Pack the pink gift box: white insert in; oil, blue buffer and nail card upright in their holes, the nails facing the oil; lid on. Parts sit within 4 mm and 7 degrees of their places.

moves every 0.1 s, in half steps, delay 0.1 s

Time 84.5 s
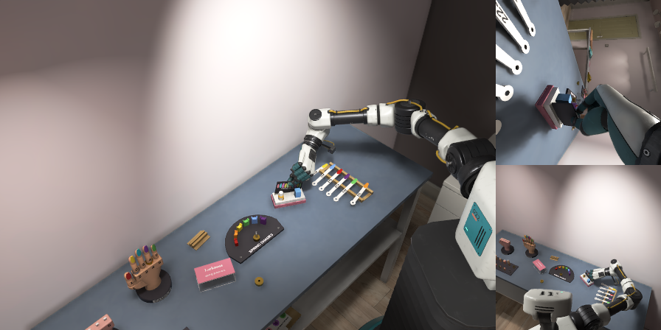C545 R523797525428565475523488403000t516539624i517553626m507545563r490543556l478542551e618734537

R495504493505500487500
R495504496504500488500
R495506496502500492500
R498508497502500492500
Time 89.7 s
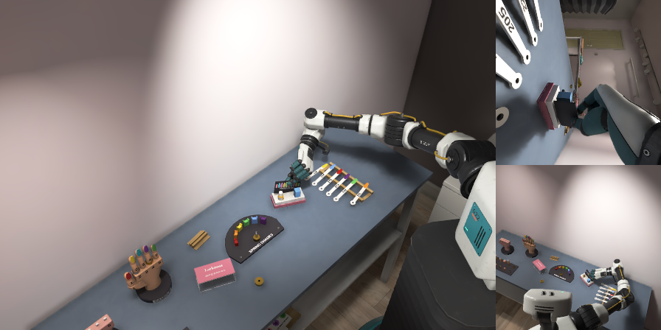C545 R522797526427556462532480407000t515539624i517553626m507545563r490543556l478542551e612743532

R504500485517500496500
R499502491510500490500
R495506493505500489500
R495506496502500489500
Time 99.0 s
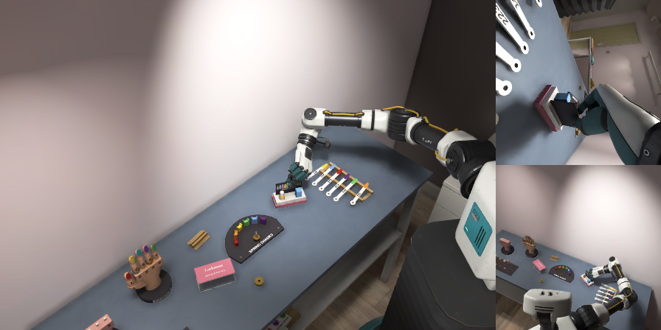C545 R522796525435570469529486405000t515539624i516553626m507545563r490543556l478542551e614740534

R498492497509496477500
R498488497506498481500
R499486498502500492500
R503486501495500503500
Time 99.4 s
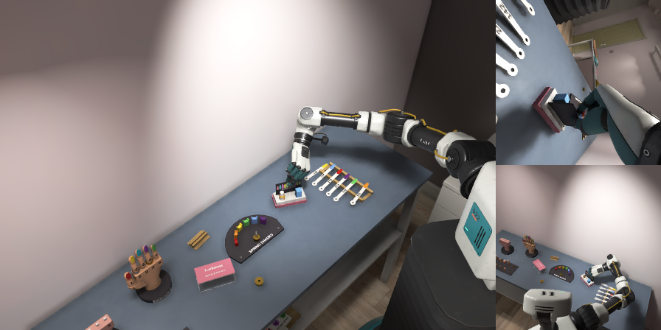C545 R522796525444578471529486405000t515539624i516553626m507545563r490543556l478542551e610742532

R504488502493500507500
R502490503491500508500
R502492503491502508500
R501492502491502508500
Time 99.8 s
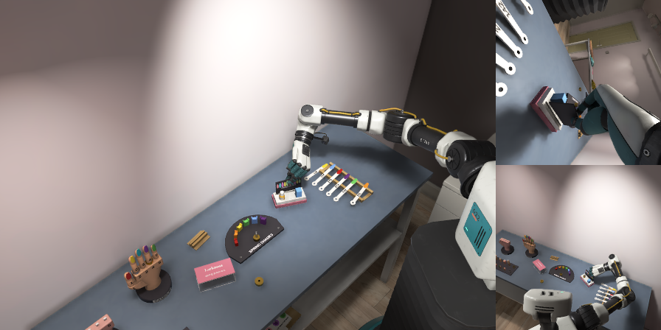C545 R522794525441574467530482406000t515539624i516553626m507545563r490543556l478542551e610741532

R502492503492502510500
R501492502492500510500
R504492502491502508500
R503494501493502507500
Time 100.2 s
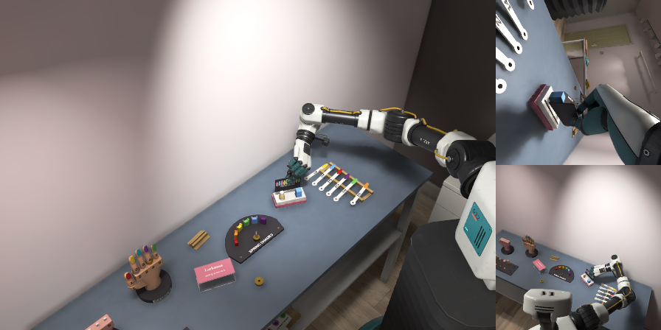C545 R522793526436568464530479407000t515539624i516553626m507545563r490543556l478542551e611741533

R503494501496502505500
R502496499497500502500
hold
hold
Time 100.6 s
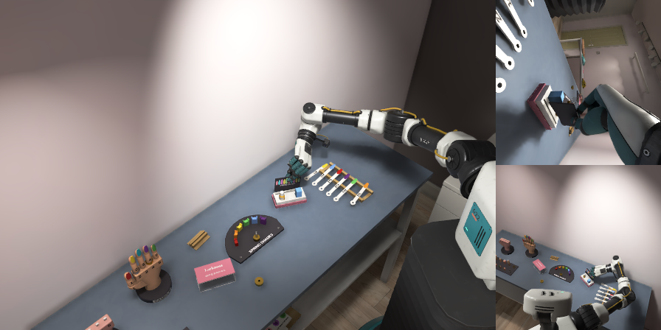C545 R522793527434565462530477407000t515539624i516553626m507545563r490543556l478542551e611741533

hold
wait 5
R502498496501502502500
R502500496502502503500
R504500495502502506500
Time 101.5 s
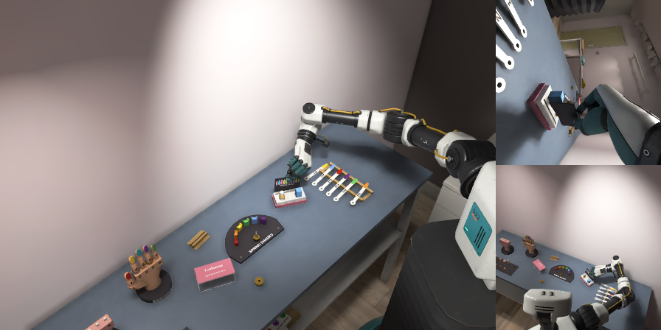C545 R522793526434565462530477407000t515539624i516553626m507545563r490543556l478542551e611741532

R505502497503504508500
R507502495503504508500
R505502494503504508500
R504500495502504506500
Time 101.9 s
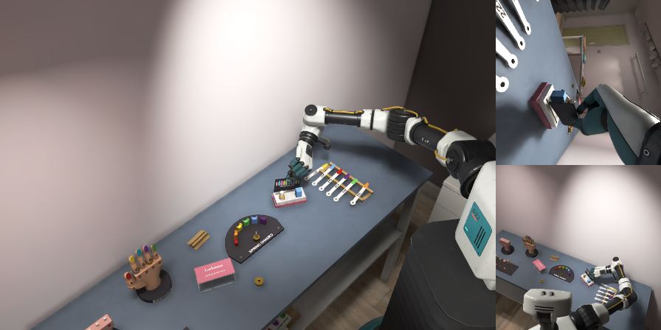C545 R522794526430562465529480406000t515539624i516553626m507545563r490543556l478542551e613740534

R502500496
R503498498502502503500
hold
hold
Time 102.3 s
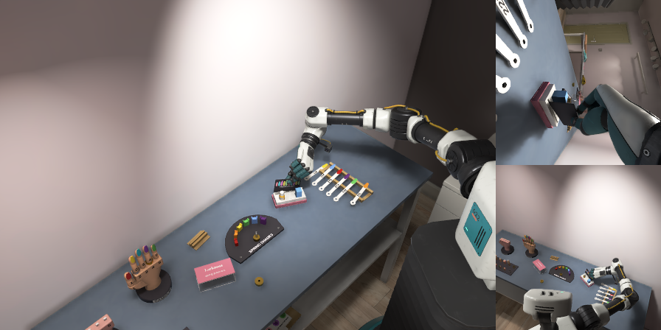C545 R522795526428561467527481406000t515539624i516553626m507545563r490543556l478542551e615739535

hold
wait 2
R501496494502502499500
R503496493504504499500
hold
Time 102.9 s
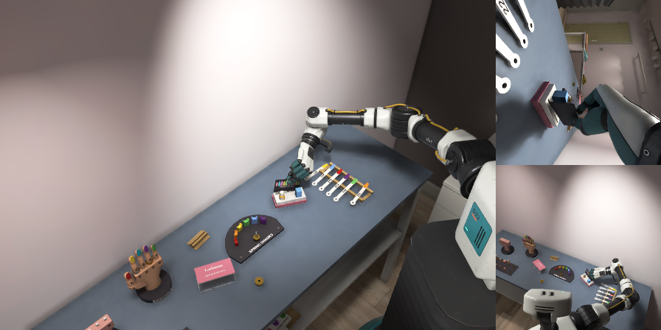C545 R522795525427561469526483405000t515539624i516553626m507545563r490543556l478542551e616737536

R503498498
hold
hold
R502498496
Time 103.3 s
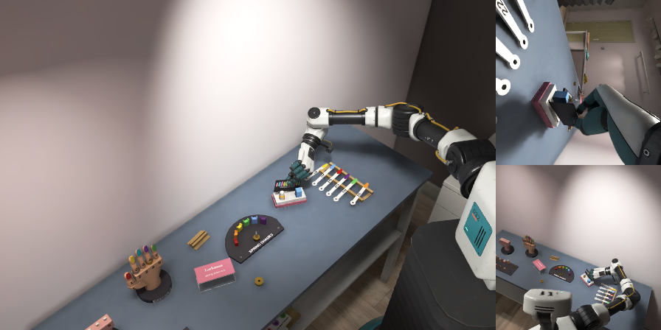C545 R522795525427561470526483405000t515539624i516553626m507545563r490543556l478542551e617737536

hold
hold
hold
R500498500
R501498502
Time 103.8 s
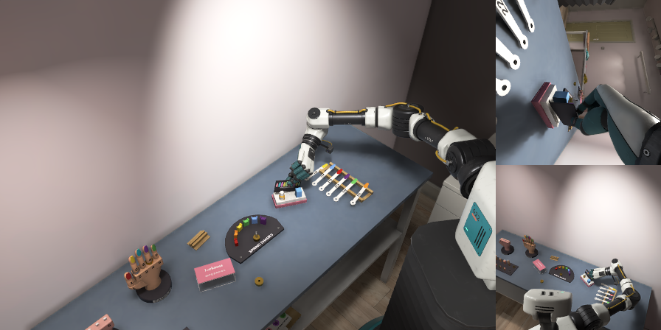C545 R522795525427561470526483405000t515539624i516553626m507545563r490543556l478542551e617737536

hold
R502496496
R503498493503500501500
R503500493506500501500
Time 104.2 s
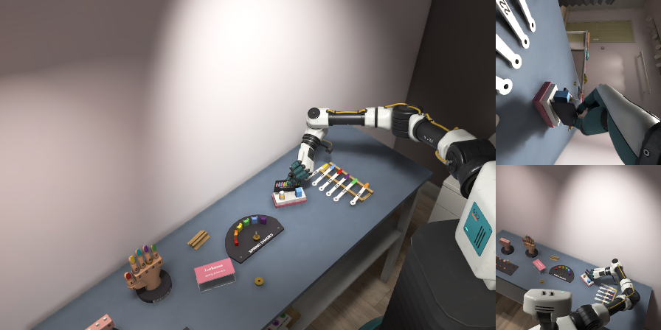C545 R522796525427561470526483405000t515539624i516553626m507545563r490543556l478542551e616738535

R503500493507500503500
R504500495506500501500
hold
hold
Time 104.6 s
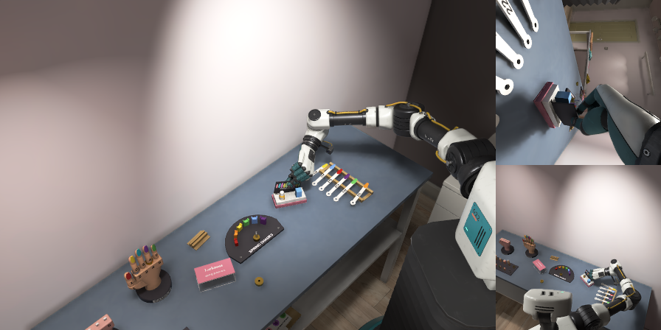C545 R522796525426562472526487404000t515539624i516553626m507545563r490543556l478542551e617736536

hold
R505496497503500501500
R508496497507502500500
R512496497510502500500t501512496
R515498497508502502500
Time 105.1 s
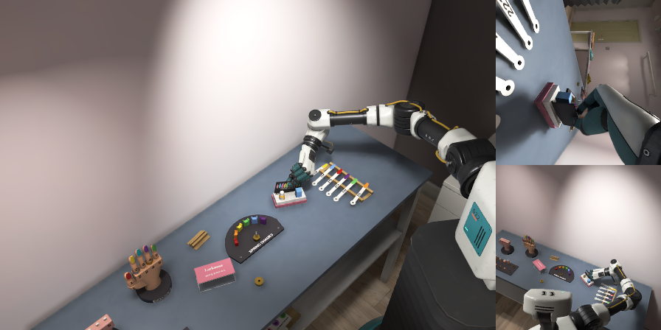C545 R523797525426562474525489404000t515539624i516553626m507545563r490543556l478542551e618734537

R514498495506502501500
R508498497504500499500
R502498496504500495500
R498500497504500492500
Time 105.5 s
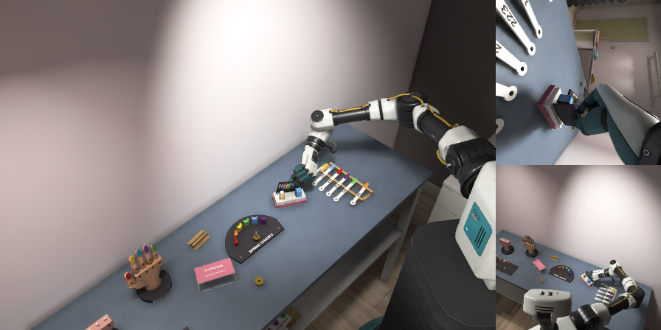C545 R525797525426563477524494403000t515539624i516553626m507545563r490543556l478542551e620729539

R498502497503500491500
R498502497502500489500
R498504497502500489500
R496504498502500489500
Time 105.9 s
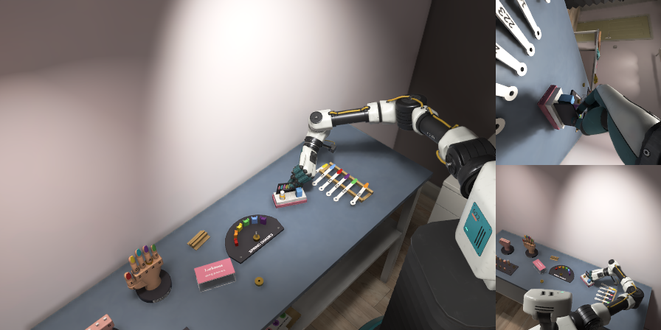C545 R524798525430568479524494403000t515539624i516553626m507545563r490543556l478542551e619731538

R495506496503500491500
R495506496504500492500
R498508497503500493500
R499506496
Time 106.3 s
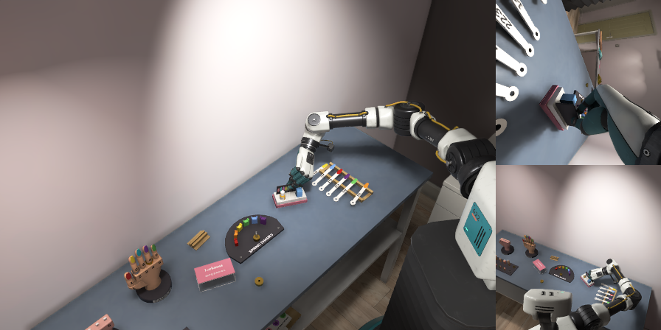C545 R523800524435573480524494403000t515539624i516553626m507545563r490543556l478542551e617736536

hold
hold
R502496499
hold
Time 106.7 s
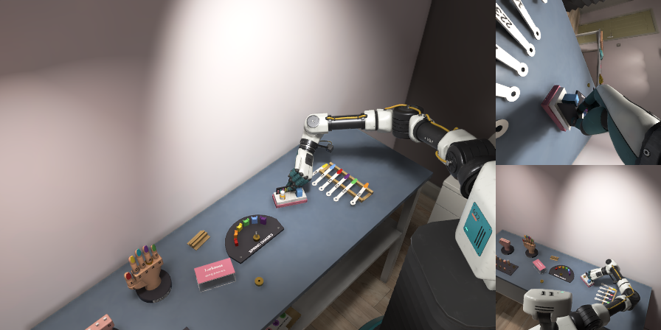C545 R523801524436574480524494403000t515539624i516553626m507545563r490543556l478542551e617738535

hold
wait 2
Rt501508497i501492497
R501496497t500502499i500498499
R501494497t500498500i500501500
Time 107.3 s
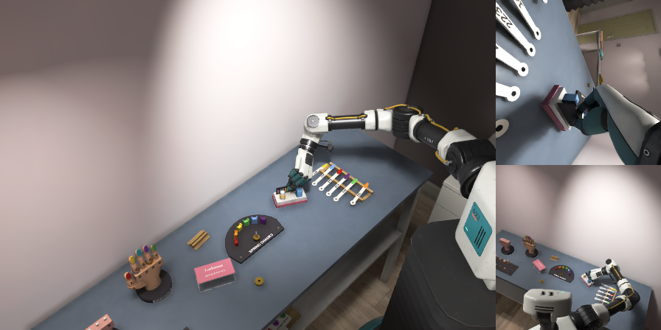C545 R523801524436574480524494403000t515539624i516553626m507545563r490543556l478542551e617738535

Rt500496500i500503500
Rt500494500i499507500m500500501r500500501l500500501
Rt500494500i499509499m500499505r500500503l500498503
Rt500497500i499506500m500499504r500497505l501497504
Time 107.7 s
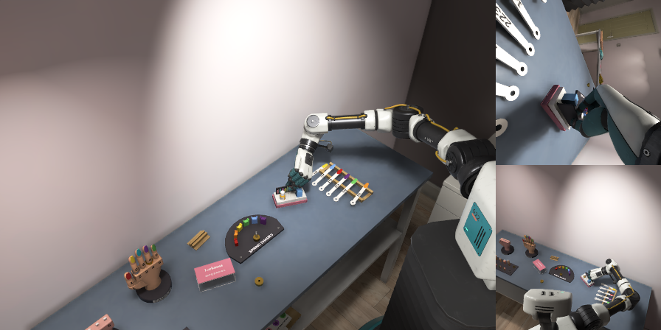C545 R523801524436574480524494403001t515535624i516556626m507545563r490543556l478542551e617738535

Rm500499507r500498506l500498504
Rm500500504r500499503l500500502
R502492499i500499500m500501504r500500502l500500502
R501484497m500500502r500499503
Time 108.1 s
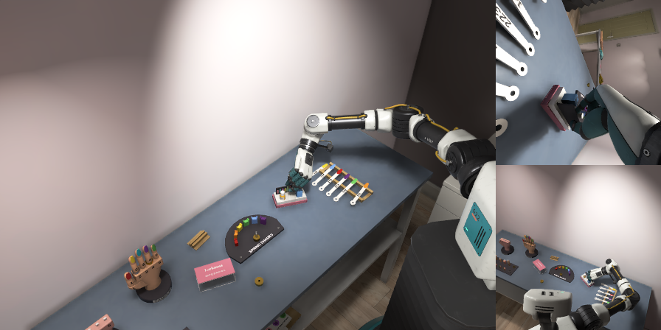C545 R523801524436574480524494403006t515532624i515562626m507544570r490540562l478540556e617738535

R499472496501504497500t500489500i499510500m500500502l501500502
R495462489502508496500t500478500i499523500m499500502r500500502
R486462480503516493500t501474500i500526500m499500502r500501502l501500502
R477470470502524489500t500482500
